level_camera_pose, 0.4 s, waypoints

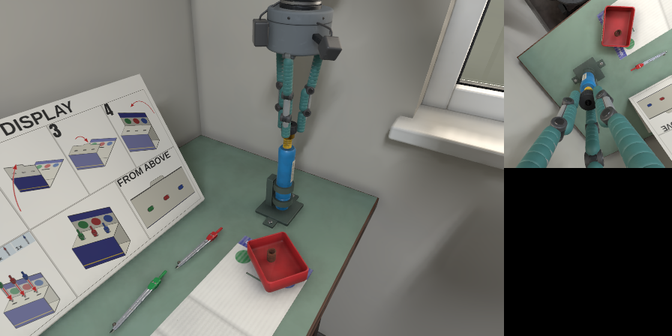R 75 268 539, 0 100 0, -40 0 -91, 26. Base. Camera 1258, 1 56 83, 100 -2 0
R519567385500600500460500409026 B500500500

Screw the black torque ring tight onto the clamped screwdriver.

R518567385500600501403500475018
